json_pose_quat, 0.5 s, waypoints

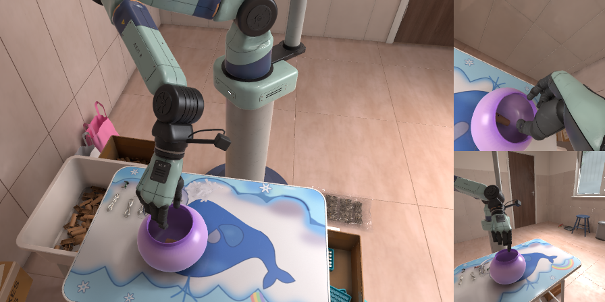R 496 335 154, 0 0 -100, 84 55 0, 24, tips 15 20 125, 15 74 126, 6 44 74, -10 40 66, -22 39 59. Camera 649 739 802, -40 -54 -74, -81 59 1
{"arm": {"position": [0.496, 0.335, 0.154], "rotation": [0.002, 0.476, 0.880, -0.001], "gripper": 0.024, "thumb": [0.015, 0.020, 0.125], "index": [0.015, 0.074, 0.126], "middle": [0.006, 0.044, 0.074], "ring": [-0.010, 0.040, 0.066], "little": [-0.022, 0.039, 0.059]}}

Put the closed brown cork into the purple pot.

{"arm": {"position": [0.505, 0.321, 0.210], "rotation": [-0.003, 0.474, 0.880, 0.000], "gripper": 0.029, "thumb": [0.015, 0.016, 0.125], "index": [0.015, 0.078, 0.126], "little": [-0.021, 0.040, 0.059]}}
